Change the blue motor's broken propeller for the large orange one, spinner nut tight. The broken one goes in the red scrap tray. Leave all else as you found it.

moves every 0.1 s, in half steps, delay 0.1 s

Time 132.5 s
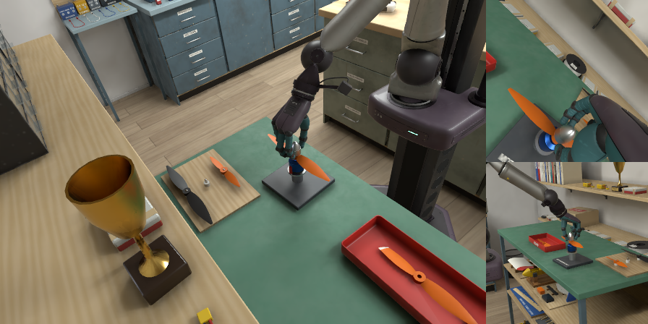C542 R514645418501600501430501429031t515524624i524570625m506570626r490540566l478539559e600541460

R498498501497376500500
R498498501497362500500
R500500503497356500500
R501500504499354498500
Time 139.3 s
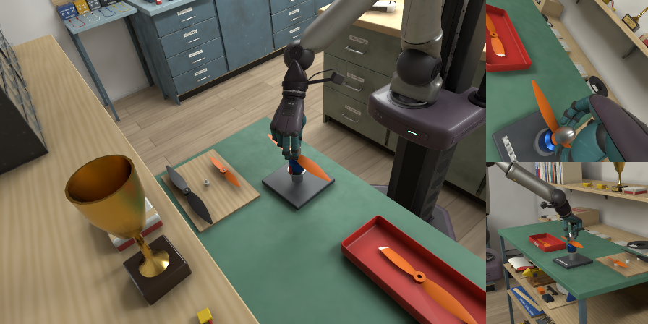C542 R514645417500600501478501402031t515524624i524570625m506570625r490540566l479539559e588543457

R501500504499354498500
R502500506499354498500
R502502506500354497500
R502502506500360497500t500504500i500495500m500495500
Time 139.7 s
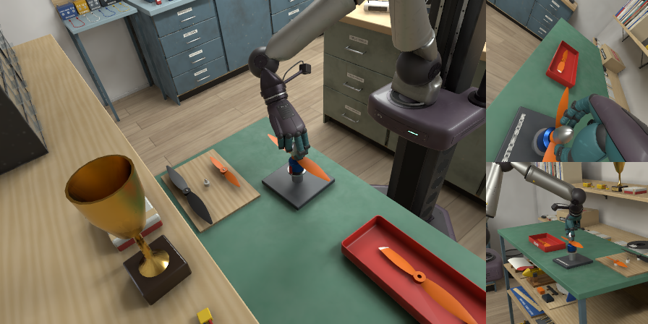C542 R514645417499600500557501418031t515524624i524570625m506570625r490540566l479539559e571551452

R501500504502380496500e438548462
R501500504503408498500t500504500i500495500m500495500
R501500504502444499500t500504500i499500500m500495500
Rm500495500
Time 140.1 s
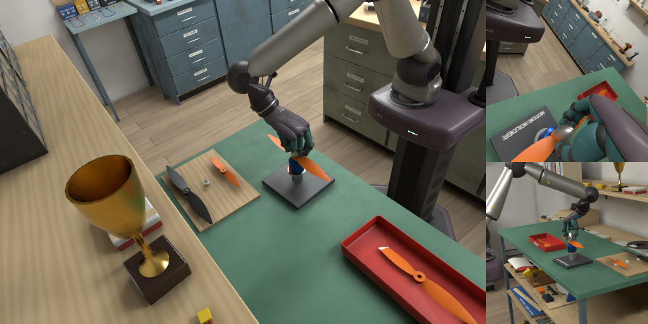C542 R514645417500600500591500459023t515528624i524566626m506565625r490540566l479539559e564556448

Rt500503499i499497499m500498499
Rt500508498i500493499m500496498r500501498l500500498
Rt501514496i499490498m500493497r500500497
Rt501515495m500492496l501500497
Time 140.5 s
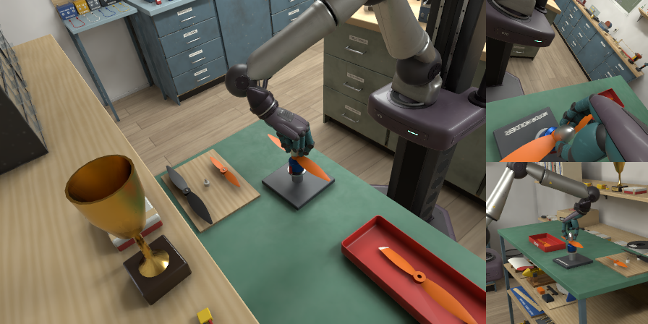C542 R514645418500600500594500465021t515529624i524565626m506564625r490541565l479539558e563557447

R501500502502516499500t501516495i499490497m500491496r500500497
R501500502500540500500r500500497l501501498
R502498503501576502500l500500498
R502498503501608502500r500500497l500500498e551462527
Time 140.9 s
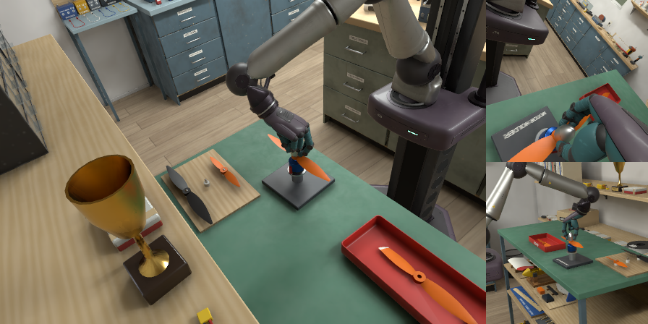C542 R514645418500600500589500454019t514530624i525564625m506564625r490540561l479540555e563557447

R501498502500630500500
R501498502498640501500t503516496r500501497l500501498
R501498502498644501500
R501498502498646501500
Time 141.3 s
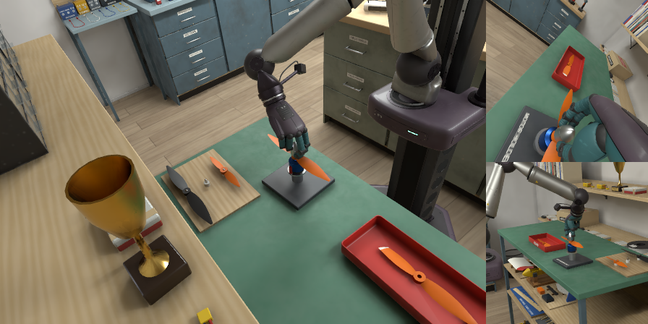C542 R514645418500600501538501407019t514529624i525563625m506563625r490541558l479540553e573550452

R501500502498646501500t504517495i498492498m499492498r500501498l500501498
R501500502498646501500
R501500502498630501500
R501500502500606503500r499502499l500501500
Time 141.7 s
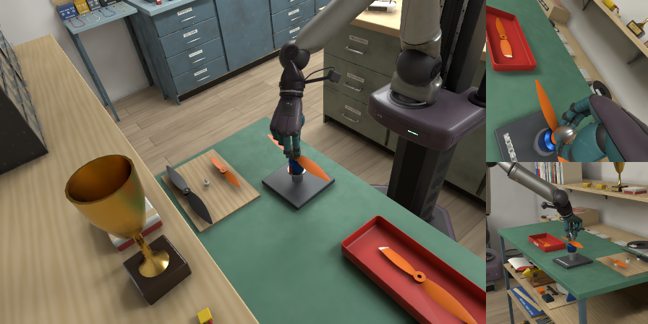C542 R514645418501600501450501413019t515529624i525563625m505562625r490542556l478541551e594542459

R501500502500586503500
R501500502501574502500
R500500500501568502500e539500475
R500500500501564502500
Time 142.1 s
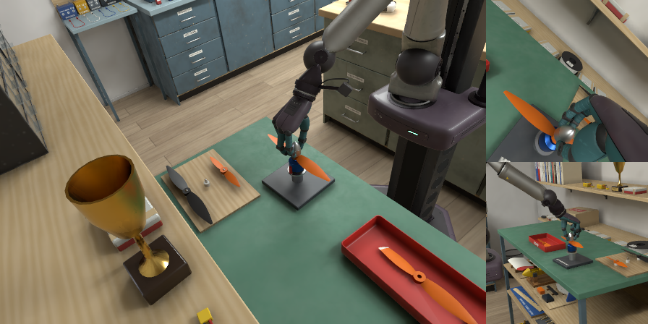C542 R514645418501600500416501445019t515530624i525564626m505562625r489543556l478542551e601540460

R500500500501562502500
R500500500501562502500e545514427
R500500500501564502500
R500502500501582502500e564542373
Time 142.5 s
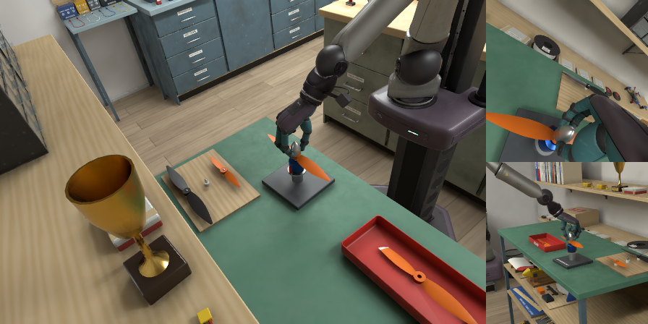C542 R514645418501600500404501473019t515529624i525564626m505562625r489543556l478542551e606541453

R500500500501606502500
R499498498503626500500
R499498498504638502500
R497498500504644502500
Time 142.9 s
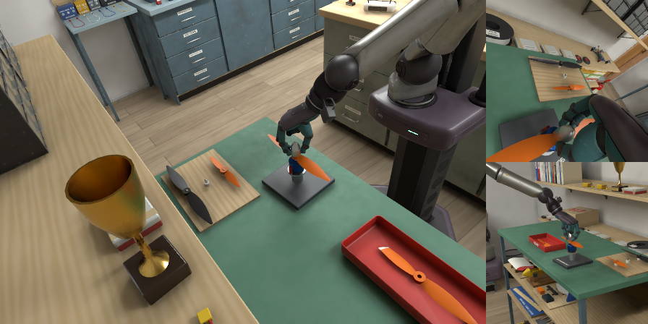C542 R514645418501600499405501531019t515529624i525563625m505562625r489543556l478542551e617550430

R497498500504646502500
R497500500503646500500
R498500501502646499500t504515496m501494498
R498500501502630499500t502507499i499497499m500497499
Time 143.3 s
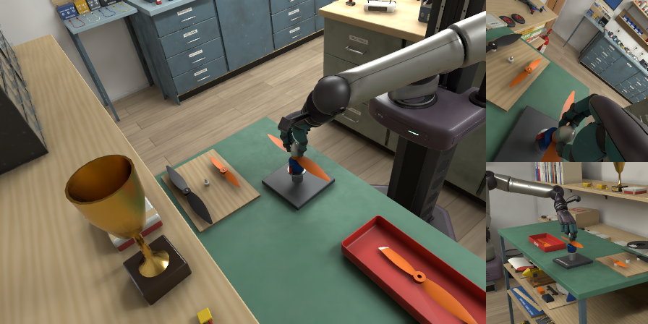C542 R514645418499600499467500594019t513529624i525563625m505562626r489543556l478542551e613577401

R498500501502606499500t501499500i500501500m500500499
R498500501502556499500t501498500i500503500m500502500
R501498502500500497500t501496500i500505500m500504500
R503498500500442497500t502495500i500506500m500506500r500499502l500499501
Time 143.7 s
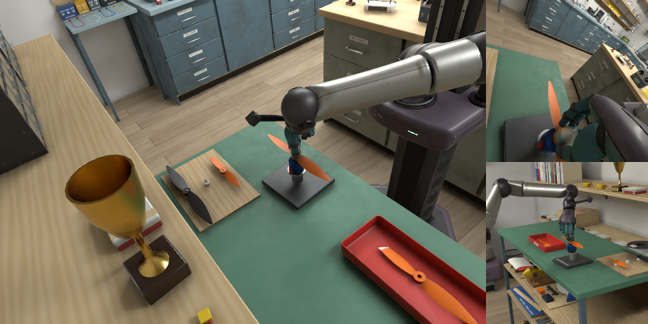C542 R513645418499600500508500600025t513526624i525566625m505566626r489543556l478542551e603584397

R504498502500398497500m500506500r500498506l501498505e587448531
R502498503500372500500t501499500i499502500m501503500r500499504l500499503
R502498503500358500500r501497504l501499505
R501498502501354502500r501498504l500500503
